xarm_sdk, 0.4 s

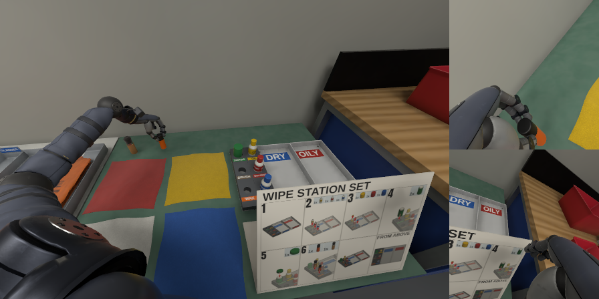R 390 -289 332, 0 0 -100, 100 0 0, 96, tips 15 -12 123, 21 106 124, 4 106 125, -13 107 122, -28 104 102. L 525 535 101, 0 -21 -98, -100 -3 0, 19, tips 16 -30 124, 23 -64 125, 6 -64 126, -10 -41 58, -21 -41 52. Base. Head 24 44. Camera 125 34 566, 66 29 -69, 41 -91 0
right.set_servo_cartesian([390.1, -289.5, 332.3, -180.0, 0.0, 90.0])
right.set_gripper_position(850)
right.move_thumb(14.9, -12.0, 123.1)
right.move_index(21.1, 105.6, 124.2)
right.move_middle(3.9, 106.3, 125.3)
right.move_ring(-12.5, 106.7, 121.6)
right.move_little(-28.2, 104.4, 102.2)
left.set_servo_cartesian([524.5, 535.2, 101.0, 179.9, -12.0, -88.4])
left.set_gripper_position(165)
left.move_thumb(15.5, -30.2, 124.3)
left.move_index(23.4, -64.0, 125.0)
left.move_middle(6.1, -63.5, 125.6)
left.move_ring(-9.6, -40.9, 57.6)
left.move_little(-21.3, -40.6, 52.4)
base.move(0.0, 0.0, 0.0)
head.move(24.0, 43.9)

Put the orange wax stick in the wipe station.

right.set_servo_cartesian([390.2, -289.7, 332.1, -180.0, 0.0, 90.0])
left.set_servo_cartesian([515.9, 471.8, 124.8, 179.9, -11.9, -90.7])
left.set_gripper_position(36)
left.move_thumb(15.5, -43.2, 121.3)
left.move_index(22.9, -58.9, 123.5)
left.move_middle(5.9, -56.8, 123.3)
left.move_ring(-9.7, -42.2, 56.1)
left.move_little(-21.3, -41.6, 51.4)
base.move(0.0, 0.1, 0.0)
head.move(23.9, 43.9)
